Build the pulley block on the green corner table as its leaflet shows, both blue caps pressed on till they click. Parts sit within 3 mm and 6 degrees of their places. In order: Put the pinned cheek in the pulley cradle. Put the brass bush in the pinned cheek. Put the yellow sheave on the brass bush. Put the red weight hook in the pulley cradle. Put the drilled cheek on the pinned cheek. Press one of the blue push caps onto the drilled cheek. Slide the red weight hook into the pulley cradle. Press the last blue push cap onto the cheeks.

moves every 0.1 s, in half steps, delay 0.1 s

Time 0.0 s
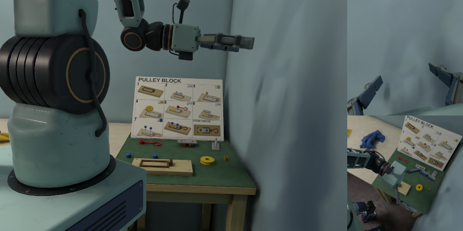C514 R544490398599507493493498400138e465417348

hold
B495500500
B482500500
B466500500
B454500500
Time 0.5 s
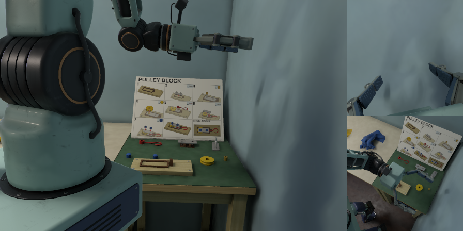C514 R539490390599507492493498400138e461417342

B449500500
B451500500
B461500500
B476500499
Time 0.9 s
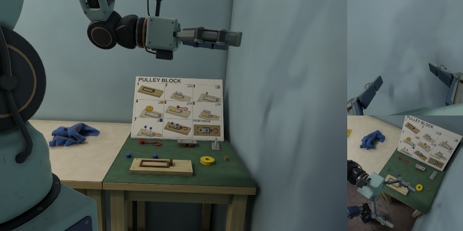C514 R528490372600507493493498400138e450417324

hold
hold
hold
hold
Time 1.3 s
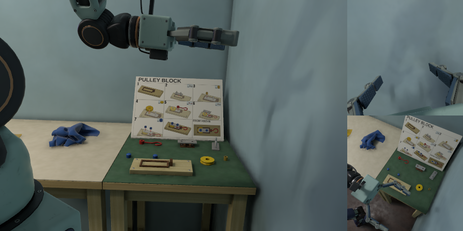C514 R529490372599507493493498400138e449417322

hold
hold
R503512514499494504495
R505524527495486507486
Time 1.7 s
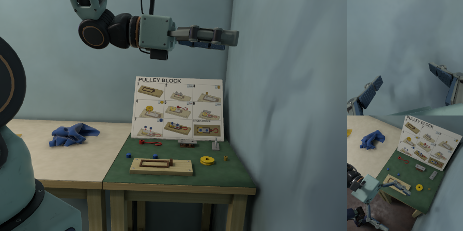C514 R529492374600509496496497400136e449417322

R508536541492478510500
R510546553491472512483
R511550560491470514500
R512554564490468515485
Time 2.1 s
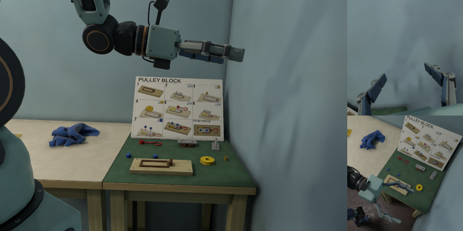C514 R532502386597518515517491402113e451418325

R510554564490466515500
R510552564490466515485
R510552564490466515500
R510552564490466515486
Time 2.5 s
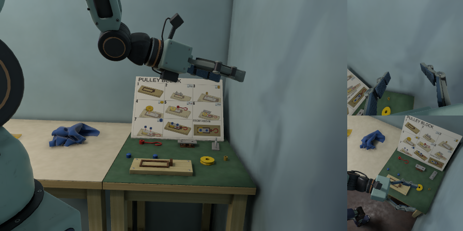C514 R534514400588530536541486410092e455419328

R510554564490466515500
R510554564490468515486
R510554564490468515500
R508552563490466515486
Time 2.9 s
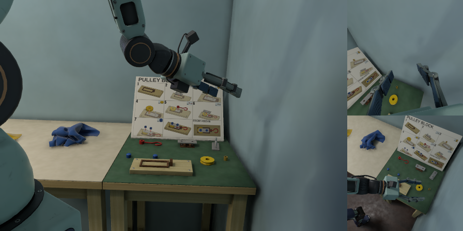C514 R536524412576541550560486421074e462422333

R509552561490466515500
R509552561490468515486
R508546552491472514500e562524504
R507540543491476512500e584526483
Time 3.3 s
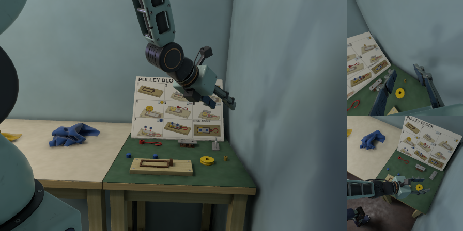C514 R538537426556554563579488440055e473426336

R508534541492476510490e597532470
R509538550494474511500e608546468
R508546559492470514486e608560475
R511550562492468516500e597568488
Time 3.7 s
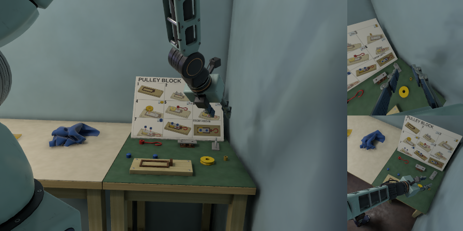C514 R540546437537563568590492458035e494436332

R511550562492466514487e581572501
R511552562492468514500e566574517
R511556562493472512500e551574534
R511566562495482507500e535572550
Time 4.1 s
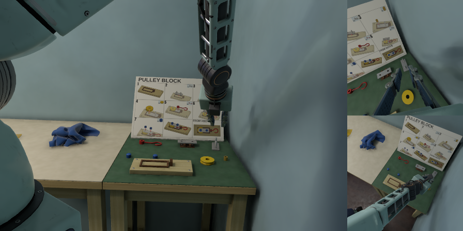C514 R542557449517570569597499477026e508451336

R509572561e523572558
R508562548e517562545
R506544530e511544528
R503526514e508526514
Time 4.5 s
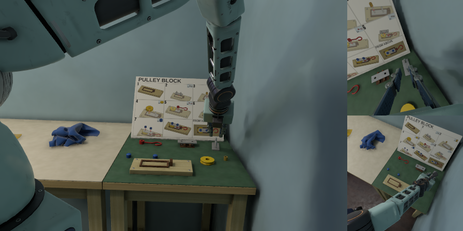C514 R544570459514571569598500480026e512464346

R502514507e506516507
R500508504e503508503
Re501504503
hold
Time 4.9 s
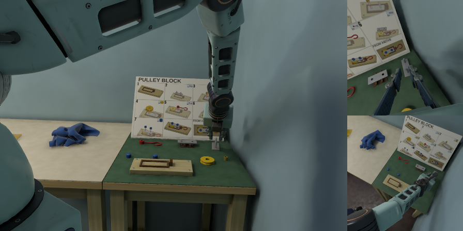C514 R544572460515570570598500480026e512466347

hold
R503512510
R508524518
R507530520
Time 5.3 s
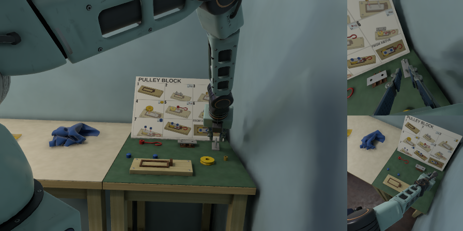C514 R545576462514570569598500480026e512469349

R506528517502500501500
R503528514
R504526512
R501514509
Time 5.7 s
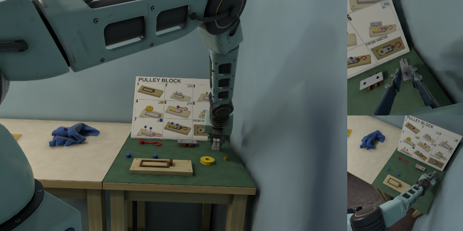C514 R546581465514570570598500480026e514476352

hold
hold
R500500500500500500481
R500500500
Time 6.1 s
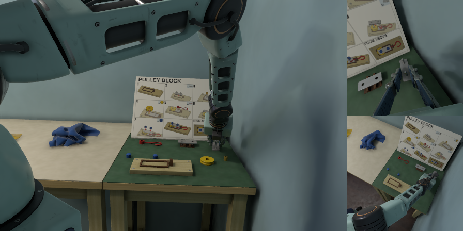C514 R546582465514570570598500480025e514476352

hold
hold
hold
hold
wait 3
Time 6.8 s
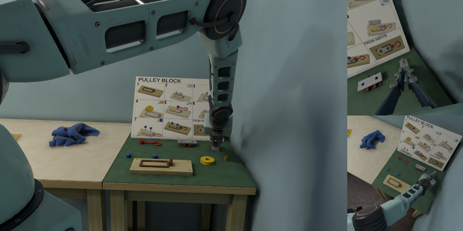C514 R546582465514570570598500480007e514476352

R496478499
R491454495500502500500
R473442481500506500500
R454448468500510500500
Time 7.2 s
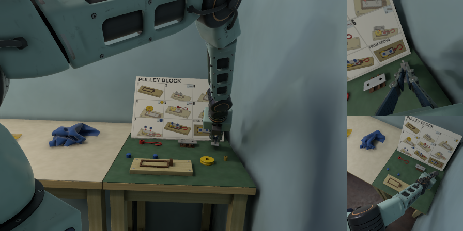C514 R542572462516570570597500477009e511468350

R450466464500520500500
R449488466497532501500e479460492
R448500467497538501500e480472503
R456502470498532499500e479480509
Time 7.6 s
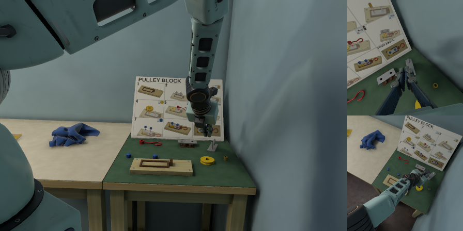C514 R532569456530570565591500458004e507458347

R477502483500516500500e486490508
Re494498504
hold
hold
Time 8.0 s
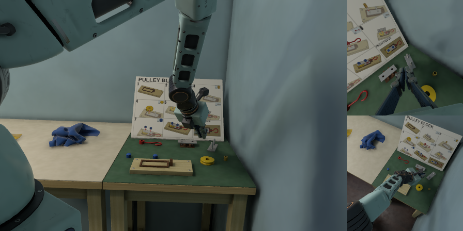C514 R529569454535570562587500451004e506457348

R506500502500494500505
R514500503500486500509
R521502506500478500500
R525504507500472500505
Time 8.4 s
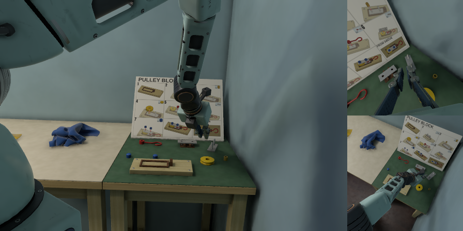C514 R532569455528570565592500460013e508458346

R527506508500470500500
R529506509500468500505
R527506508500468500500
R527508508500470500503e515524501
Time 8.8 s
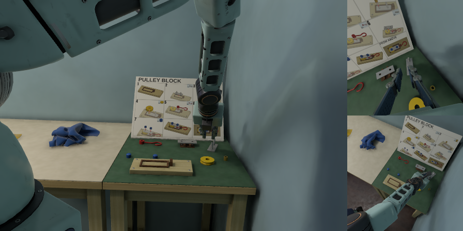C514 R539571456510571570599500486024e513463343

R521508506500478500500
R511504506500484500500
R507502503500490500500
R506502502500494500500
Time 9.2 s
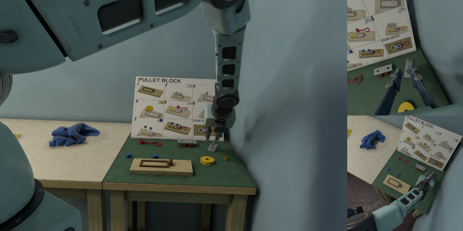C514 R541572457502571571600500497026e513466345

R502502501
hold
hold
R502514507
R501528515
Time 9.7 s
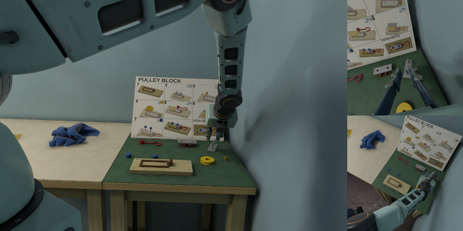C514 R542573458502571571600500498026e514467346

R498534516502502501500
R501528515
R501526513
R499526513
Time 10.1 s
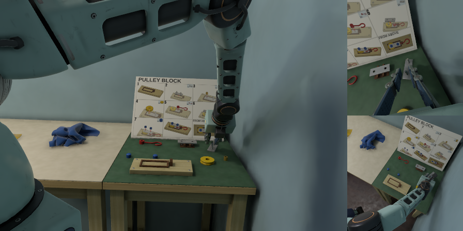C514 R541580462502570571600500497026e515474349

R502516507
hold
R500498500
R498498499500500500482
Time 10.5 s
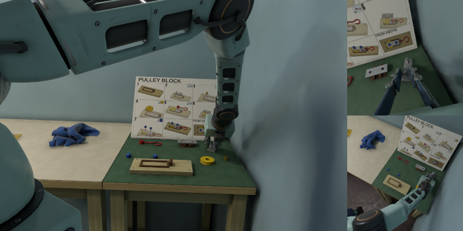C514 R542582462502570571600500497026e516476349

R499500502
hold
R500500500
hold
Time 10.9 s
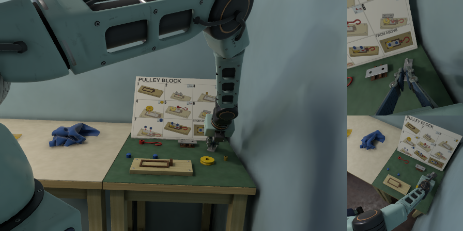C514 R542582463502570571600500497007e515476349

hold
R500500500500500500497
hold
hold
hold
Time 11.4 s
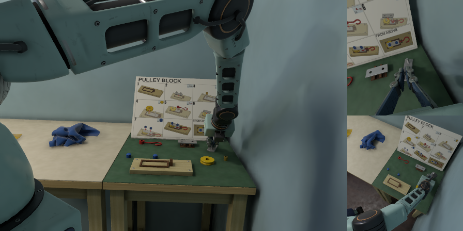C514 R542582462502570571600500497007e515476349

hold
R499478497
R492456493
R473444481501504498500
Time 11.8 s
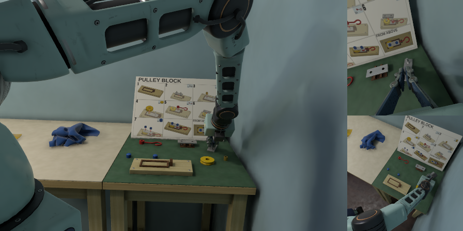C514 R541578462502570571600500497006e514472348

R454448470500508500500
R444466462500520500500
R441488458500532500500
R437500457497536501500e517498461
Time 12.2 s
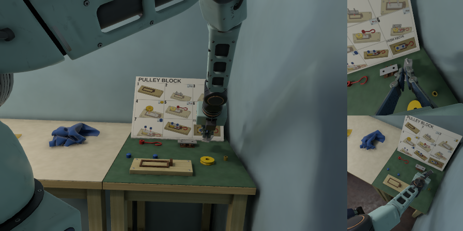C514 R531569455511570571599500485006e516463338

R439500458499536502500e506498483
R438500459500534500500e501500498
R441502458500536500500
R441502458500536500500
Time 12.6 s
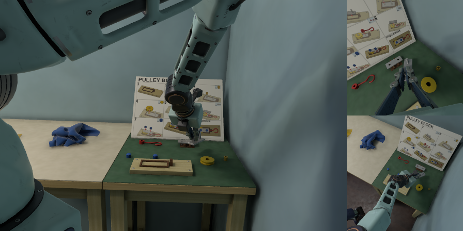C514 R518569446530570565591500459006e516463337

R440502460500536500500
R440502460500536500500
R440502460500536500500e474506552
R439502458500538500500e470510557
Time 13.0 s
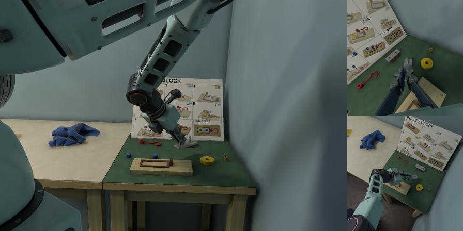C514 R503569436548570553574500433006e511463346

R439502458497538501500e464512561
R438502459498536499500e461514562
R438504459500538500500e458518565
R443510463500536500500e459524562
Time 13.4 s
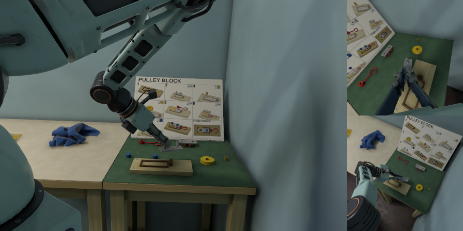C514 R489569426561570538553500415006e503466359

R451516466500532500500e462530556
R464520476500524500500
R479520488498516499500
R489516494498512499500
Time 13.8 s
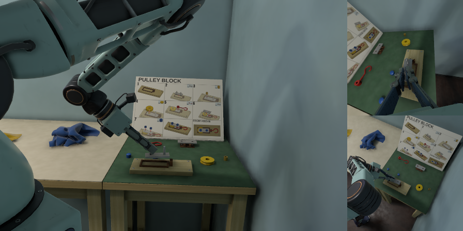C514 R482572421567570527537500407006e497472368

R495512496
R498504499499502502500
hold
hold
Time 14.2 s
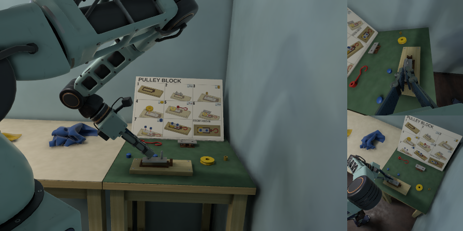C514 R481574420567570523533499406006e496473370

hold
R500502500502502501500
R500508500502506501500
R500512500502508501500
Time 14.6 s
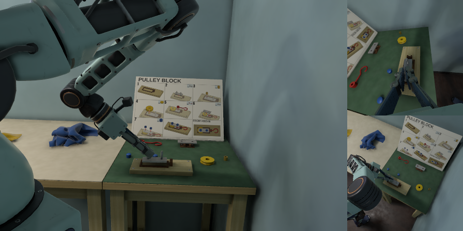C514 R481575420568570522531500405006e496474370

R500512500
R500510500500502500500
R500510500
hold
